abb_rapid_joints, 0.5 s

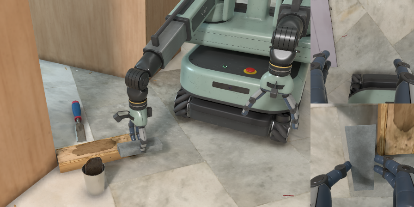R joints 6 71 148 1 -71 128, 585 -223 93, 0 1 -100, -69 -72 -1, 44, tips 0 -30 145, 12 31 146, -12 31 146. L joints 1 88 25 0 -88 89, 494 175 261, 0 0 -100, 0 -100 0, 126, tips 0 75 145, 12 -74 147, -12 -74 147. Torso joints 14. Camera 1444 253 830, -78 -38 -51, -44 90 0
T_ROB_R: MoveAbsJ [6.0,71.0,147.9,0.8,-70.9,127.7], vmax, fine, tool0;
T_ROB_R: g_MoveTo 44.0;
T_ROB_R: Set_thumb [0.0,-30.3,145.1];
T_ROB_R: Set_index [11.5,30.8,146.4];
T_ROB_R: Set_middle [-11.5,30.8,146.2];
T_ROB_L: MoveAbsJ [0.6,87.7,24.8,0.0,-87.7,89.4], vmax, fine, tool0;
T_ROB_L: g_MoveTo 126.1;
T_ROB_L: Set_thumb [0.0,75.1,145.4];
T_ROB_L: Set_index [11.5,-74.1,146.5];
T_ROB_L: Set_middle [-11.5,-74.1,146.5];
Set_torso [13.5];

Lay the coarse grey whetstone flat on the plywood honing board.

T_ROB_R: MoveAbsJ [18.5,72.5,201.4,0.1,-72.3,114.7], vmax, fine, tool0;
T_ROB_R: g_MoveTo 29.5;
T_ROB_R: Set_thumb [0.0,-7.0,137.4];
T_ROB_R: Set_index [11.5,12.0,141.5];
T_ROB_R: Set_middle [-11.5,12.0,141.3];
